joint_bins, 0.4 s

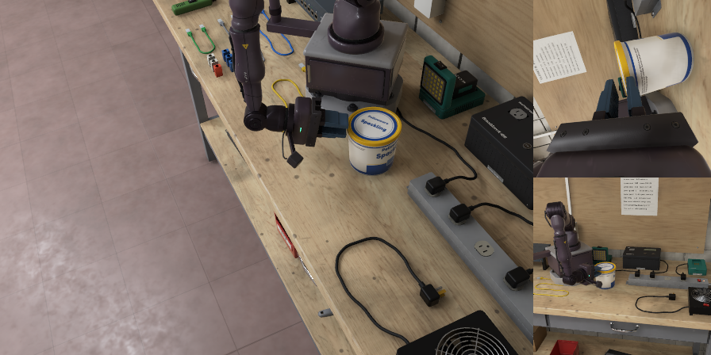R joints 30 59 6 117 -136 -80 -84, 236 37 120, -30 94 -17, 6 -16 -98, 16. Camera 1055 271 908, -60 -31 -74, -37 92 -9

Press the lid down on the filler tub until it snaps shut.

130 127 125 124 124 124 130 36
